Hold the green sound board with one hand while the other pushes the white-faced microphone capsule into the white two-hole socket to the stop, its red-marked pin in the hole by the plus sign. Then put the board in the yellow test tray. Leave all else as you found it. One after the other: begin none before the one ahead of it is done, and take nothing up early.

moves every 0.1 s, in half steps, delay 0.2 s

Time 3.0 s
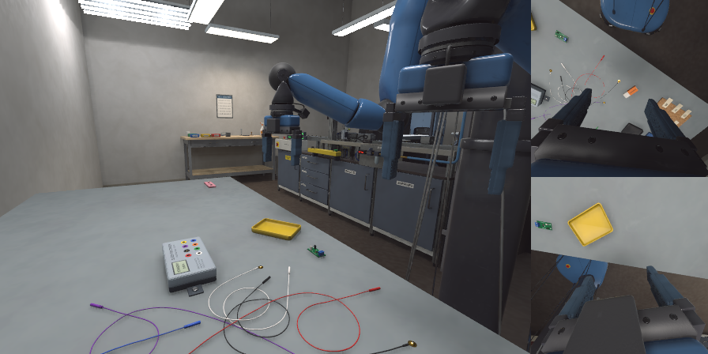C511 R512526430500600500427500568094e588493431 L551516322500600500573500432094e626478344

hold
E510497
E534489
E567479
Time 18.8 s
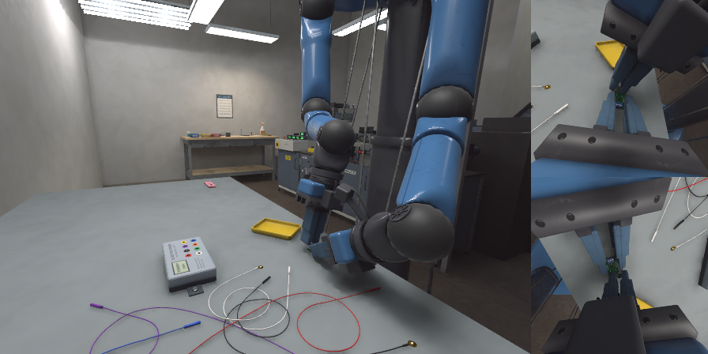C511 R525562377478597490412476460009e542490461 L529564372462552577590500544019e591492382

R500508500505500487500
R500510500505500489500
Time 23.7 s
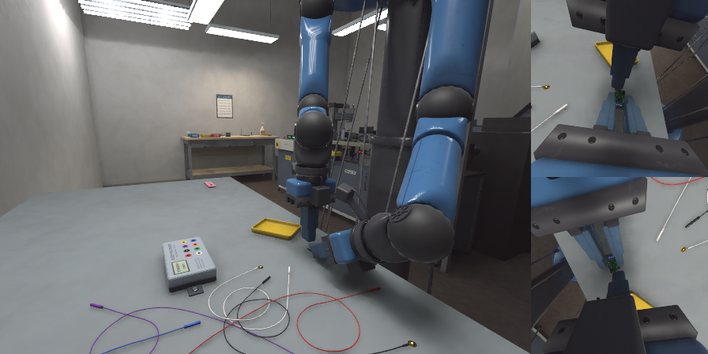C511 R524559378500600500409500458000e538487455 L529564372463551577590500544019e591492382

R476464550
R474472554
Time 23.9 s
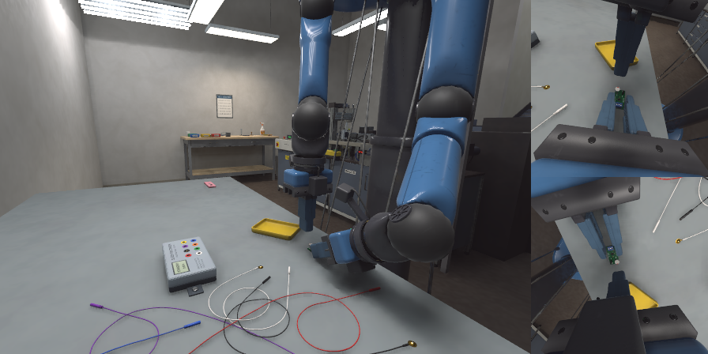C511 R523555382500600500409500458000e538489458 L529564372463552577590500544019e591492382

R479482546
R487492531
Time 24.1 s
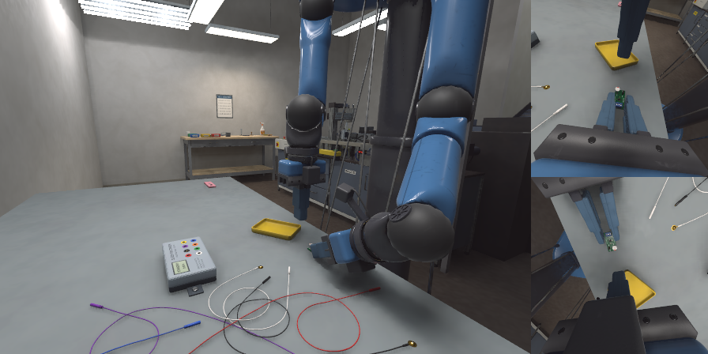C511 R519550389500600500409500458000e538491466 L529564372463552577590500544019e591492382

R492496515
hold
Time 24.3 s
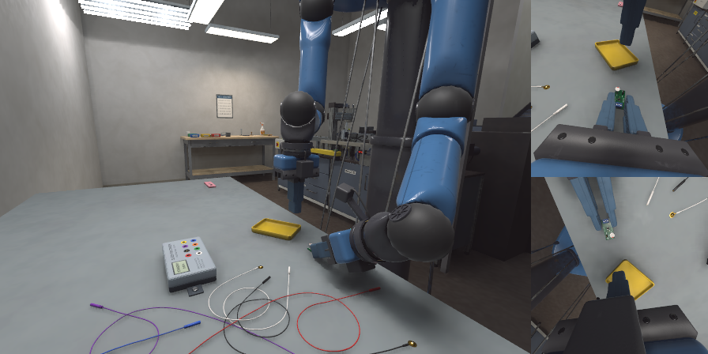C511 R518549392500600500409500458000e539491468 L529564372463552577590500544019e591492382

hold
hold
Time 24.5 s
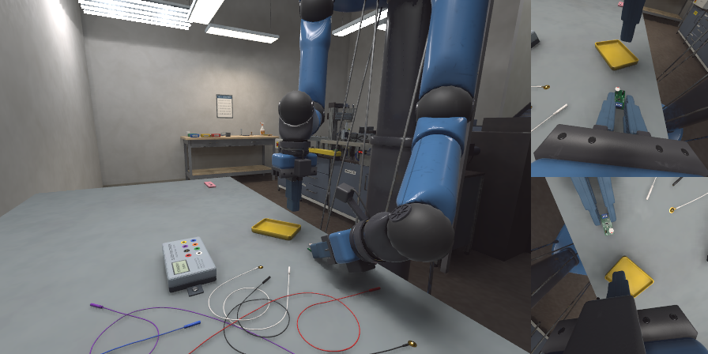C511 R517549393500600500409500458000e539491470 L529564372463552577590500544019e591492382

R493500511500500500540 L500490500
R483500526 L500476502
R471498547 L495456508
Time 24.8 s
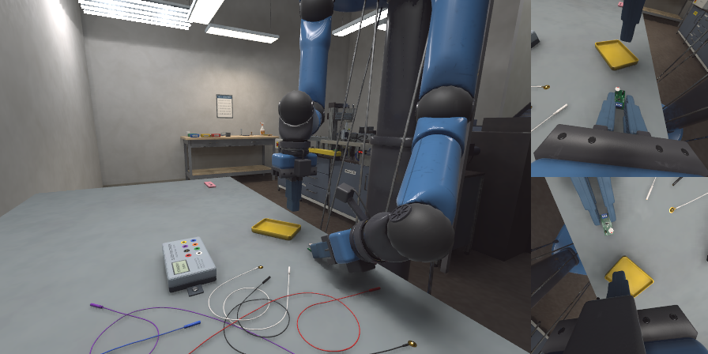C511 R517549393500600500409500458000e539491470 L529564372463552577590500544019e591492382

R461496566 L490442517500498500500
R453496577 L478440536500496500500
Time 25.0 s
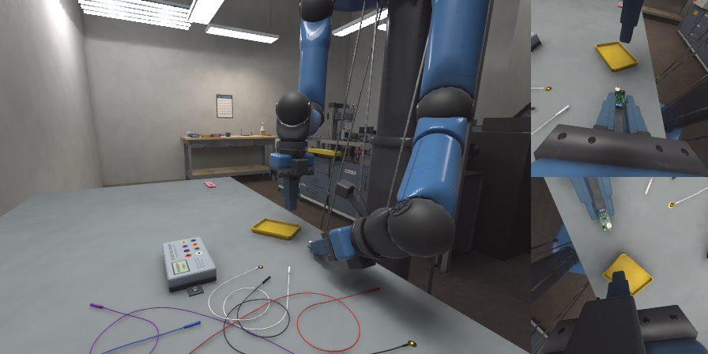C511 R514549397500600500409500458000e539492474 L529560372463552577590500544019e593492385

R451496581 L466450557500494500500
R449496583 L452470573502492500500
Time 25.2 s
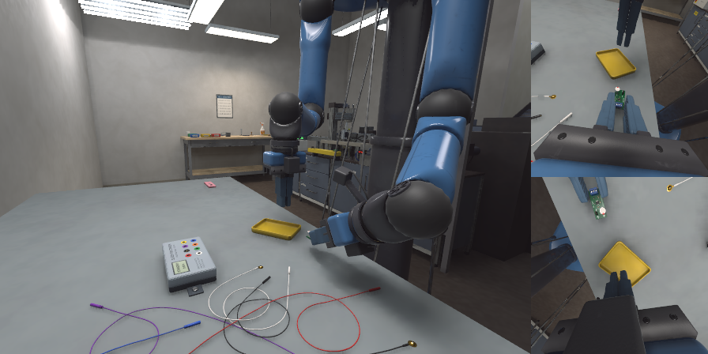C511 R511548403500600500409500458012e540493477 L528555373462553576590500544019e595493387

R449496581 L445490581502492502500
R451496577 L449506577502492502500
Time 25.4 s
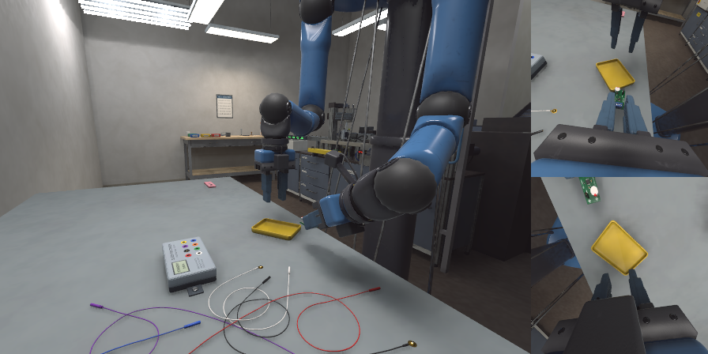C511 R505548412500600500409500458040e542493483 L524549380461553575589500546019e598493392

R456496570 L459518566502492502500
R468498551 L471522543
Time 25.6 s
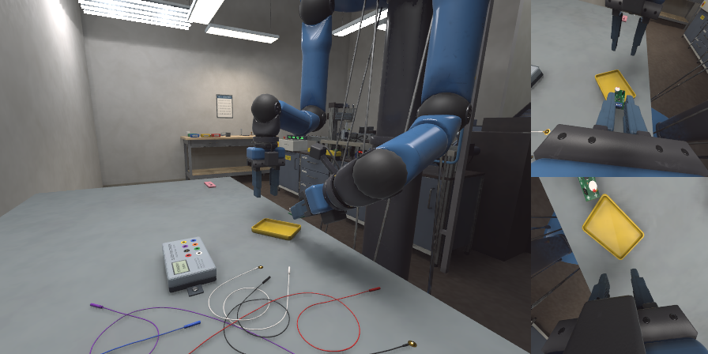C511 R500547421500600500409500458040e544493487 L518548389459553574588500548019e600493394

R480500532 L483520524500496500500
R490500515 L491512509
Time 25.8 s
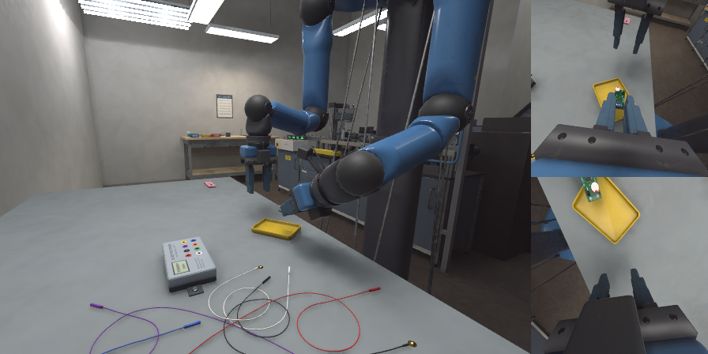C511 R495547429500600500409500458040e546493490 L513550396457552573586500551019e601493395

L498504502
hold
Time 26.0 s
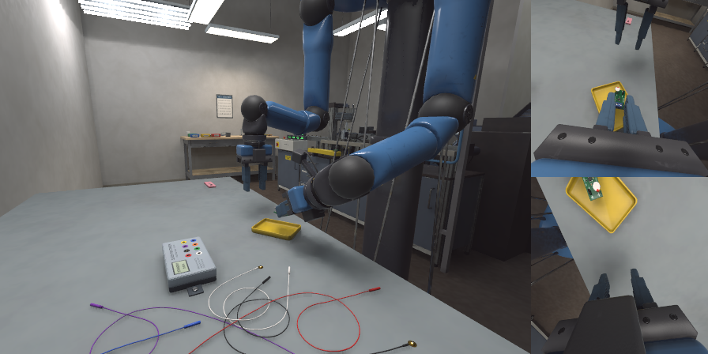C511 R492547433500600500409500458040e548493491 L511552399456552573586500552019e601493395

hold
L495508508
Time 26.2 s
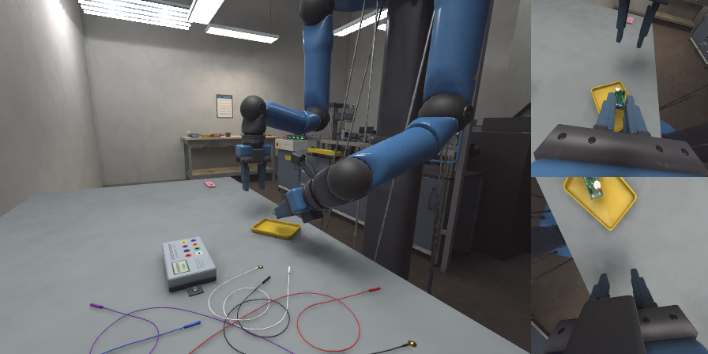C511 R492547434500600500409500458040e548493491 L511553400455552573585500552019e601493395

L490518515
L488528517
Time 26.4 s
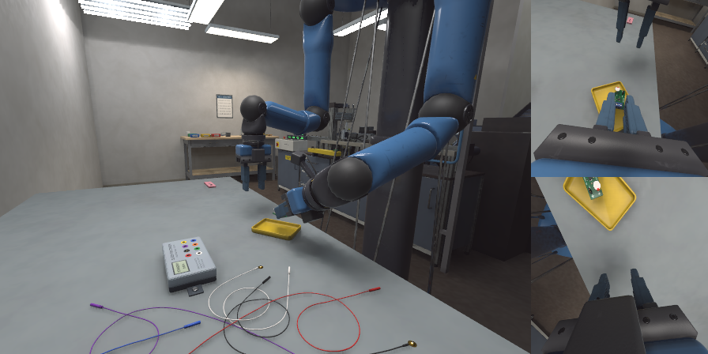C511 R492547433500600500409500458040e548493491 L511553399455552573585500552019e601493395

L488532515
L493530509
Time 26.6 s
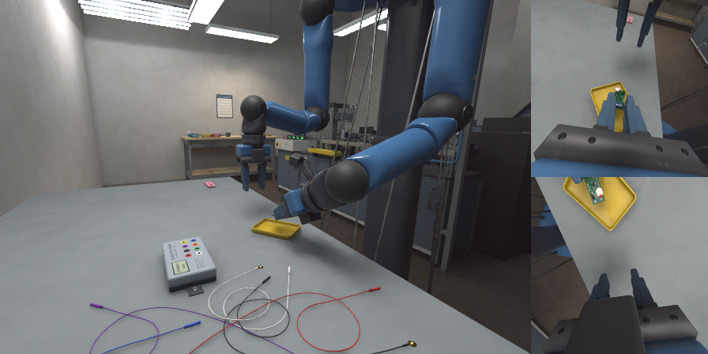C511 R492547434500600500409500458040e548493491 L510555402456552573585500552019e599493394

L498524502
L500516500
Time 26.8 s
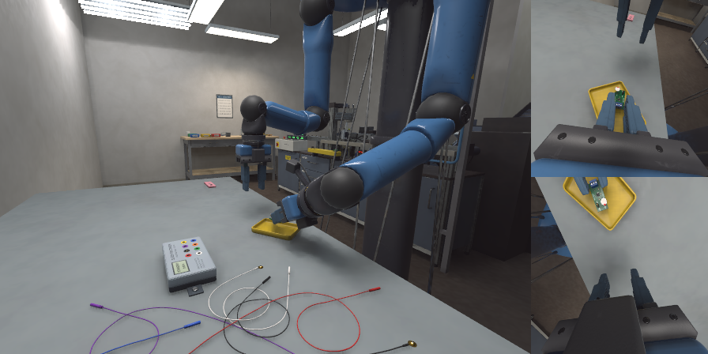C511 R492547433500600500409500458040e548493491 L509558403456552573585500552019e598493394

L500510500500500500512
hold
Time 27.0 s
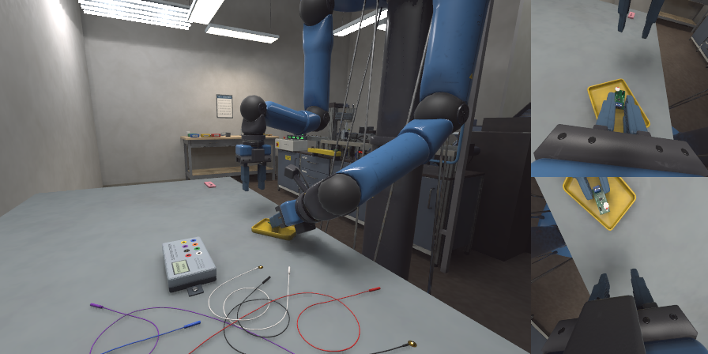C511 R492547433500600500409500458040e548493491 L508561403456552573585500552019e597493393

hold
hold
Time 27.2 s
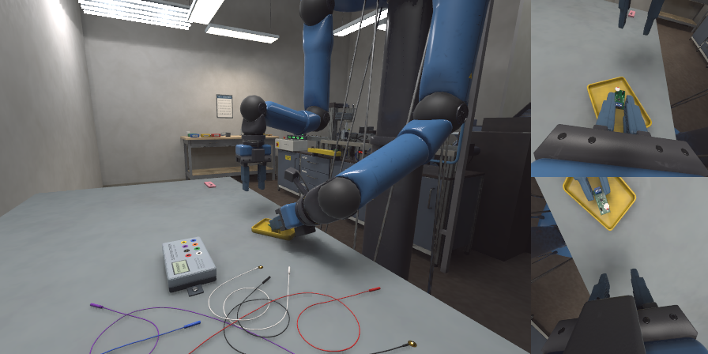C511 R492547433500600500409500458040e548493491 L508563403456552573585500552019e596493393

hold
hold
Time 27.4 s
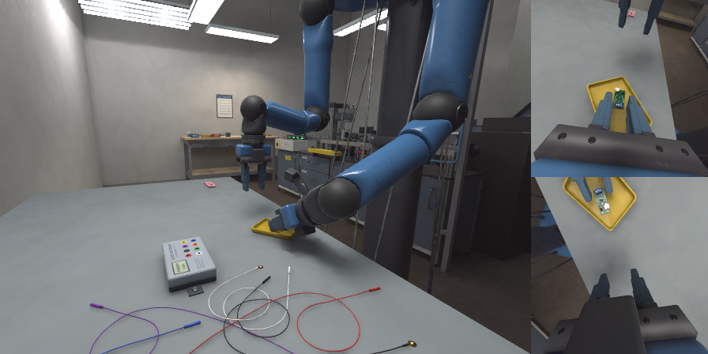C511 R492547433500600500409500458040e548493491 L508563403456552573585500552031e596493393

L500492498
L502482498
